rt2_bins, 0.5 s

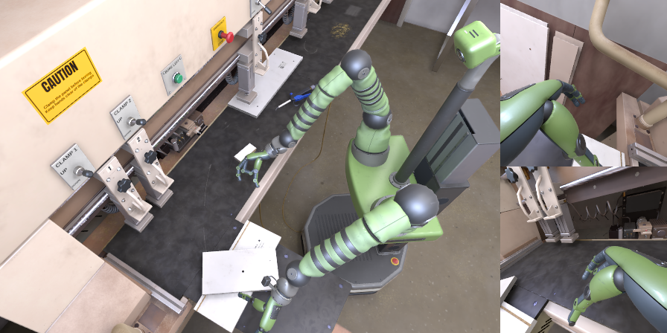R 651 3 94, 31 61 -73, 90 -44 2, 43, tips 15 -1 145, 15 81 144, 6 34 81. L 705 546 163, 72 -11 -69, -4 -99 13, 116, tips 15 25 142, 23 -106 144, 6 -107 143. Camera 672 723 1278, -2 -56 -83, -100 6 -1

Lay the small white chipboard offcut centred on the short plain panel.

0 114 33 123 131 129 83 159 128 128 128 128 128 128 128 128 128 128 128 128 128 128 128 4 128 128 128 128 128 128 128 128 128
